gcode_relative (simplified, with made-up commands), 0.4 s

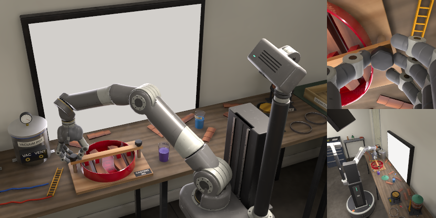R 489 -531 116, 0 0 -100, 92 -38 0, 31, tips 0 -27 175, 30 22 177, 0 27 178, -30 19 176. Base. Camera 677 948 1226, -34 -79 -51, -92 40 1

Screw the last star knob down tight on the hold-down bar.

G91 G1 X-0.3 Y-0.1 Z-0.4 A0.0 B0.1 C-45.5 S16.1
M100 (thumb) 0.0 -0.3 1.0
M100 (ring) 0.0 1.4 1.0
